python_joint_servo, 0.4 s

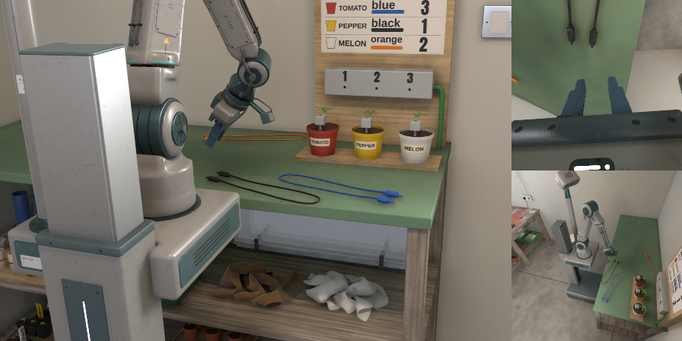R joints -2 12 -25 143 59 49 21, 373 19 122, 15 56 -81, -99 7 -13, 30. Torso joints 536. Base. Camera -915 -595 540, 88 35 -33, 35 -93 -4
arm.servo_j([-0.038, 0.213, -0.431, 2.492, 1.021, 0.860, 0.366])
arm.gripper.move(0.030)
torso.move(0.536)
base.move(0.000, 0.000, 0.000)

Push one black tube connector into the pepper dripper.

arm.servo_j([0.027, 0.437, -0.372, 2.510, 1.327, 0.913, 0.259])
